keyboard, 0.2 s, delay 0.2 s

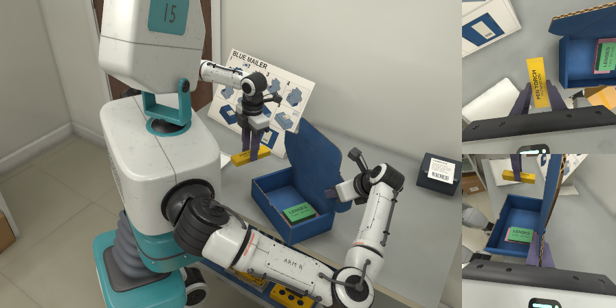R 299 825 881, -28 74 61, 90 -2 44, 2. L 69 834 1084, -1 100 0, 50 1 -86, 38. Base. Camera 951, 0 61 79, 100 -1 0

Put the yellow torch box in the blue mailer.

R> x2 L> d30 f3 s37 x10
